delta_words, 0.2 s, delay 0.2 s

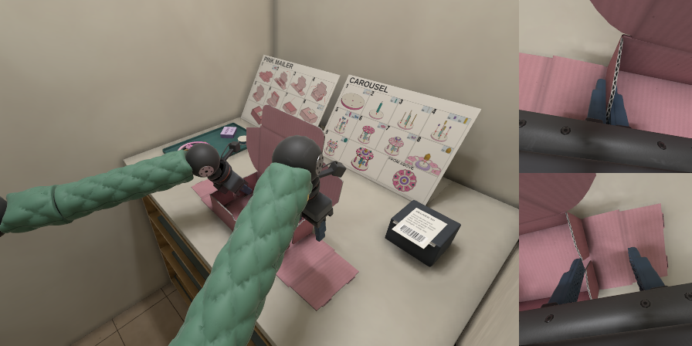R 97 480 456, 18 97 17, 63 1 -77, 59. L -56 566 697, 49 79 38, 61 0 -79, 2. Base. Camera 589, -2 58 81, 100 3 0

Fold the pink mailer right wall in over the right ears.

R right 58 down 42 near 44 tipnear 4 ccw 3 tipleft 8 L left 1 down 8 near 2 tipaway 0 close 2 B500500500
